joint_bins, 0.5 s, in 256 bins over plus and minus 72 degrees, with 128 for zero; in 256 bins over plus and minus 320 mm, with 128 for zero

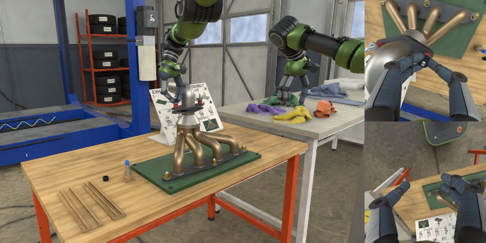R joints 3 -24 132 -42 -109 -96, 290 -300 282, 0 0 -100, 18 98 0, 62, tips 0 -40 145, 12 39 146, -12 39 147. L joints -28 49 36 -24 -100 -60, 650 -56 273, 0 -20 -98, -6 98 -20, 7, tips 0 12 144, 12 -11 146, -12 -13 146. Torso joints 791. Base. Camera -194 572 453, 76 -60 -25, -62 -78 -1

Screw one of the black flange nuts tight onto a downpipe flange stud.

128 128 128 128 128 128 126 128 128 128 128 128 128 128 128 128 125 114 153 122 162 51 0 128 128 128 128 128 128 128 128 128 128 128 128 128
